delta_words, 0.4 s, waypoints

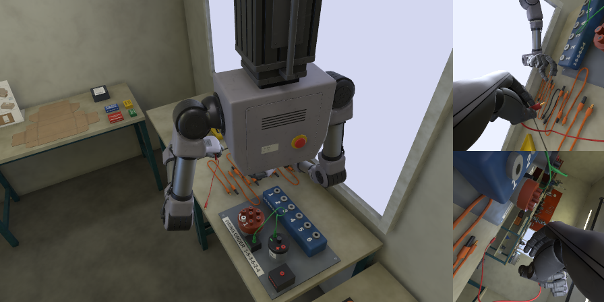R 56 1000 1055, -95 22 23, -23 1 -97, 26, tips 15 26 124, 22 68 125, 5 68 126, -11 40 66, -27 38 60. L -102 895 1053, 9 85 52, -97 19 -14, 6, tips 15 -36 126, 21 -57 126, 5 -56 125, -12 -43 56, -28 -40 51. Base. Camera 1983, -4 64 77, 100 6 0

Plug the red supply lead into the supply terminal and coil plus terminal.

R right 8 down 32 away 33 cw 5 tipright 3t500500500i500500500r500500500l500500500 L right 24 up 101 away 19 tipaway 18 cw 12 tipleft 2 close 6t501482494i499510497m500507497r500501500l500500500 B500500500
